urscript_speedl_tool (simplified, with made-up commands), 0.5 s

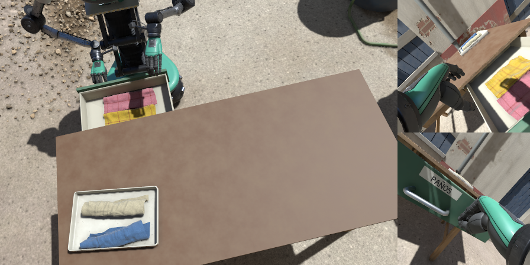R -603 1446 962, 13 78 -61, 15 -62 -77, 0, tips 14 40 124, 21 49 125, 4 50 124, -13 51 122, -28 53 109. L -303 1233 912, -2 94 -34, 5 34 94, 80, tips 15 1 125, 21 -94 125, 4 -94 125, -12 -95 122, -27 -94 107. Base. Camera 2154, -6 91 42, 100 7 0

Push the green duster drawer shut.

right: speedl(in_tool([0.000, 0.052, 0.040, -0.05, 0.00, 0.00]), a=5)
right: rq_move(255)
right: set_thumb([-0.002, -0.001, -0.001])
right: set_index([0.000, 0.000, 0.000])
right: set_middle([0.000, 0.000, 0.000])
right: set_ring([0.000, 0.000, 0.000])
right: set_little([0.000, 0.000, 0.000])
left: speedl(in_tool([0.000, 0.000, -0.001, 0.00, 0.00, 0.00]), a=5)
left: rq_move(43)
left: set_thumb([0.000, 0.000, 0.000])
left: set_index([0.000, 0.000, 0.000])
left: set_middle([0.000, 0.000, 0.000])
left: set_ring([0.000, 0.000, 0.000])
left: set_little([0.000, 0.000, 0.000])
set_base([0.000, 0.000, 0.000])
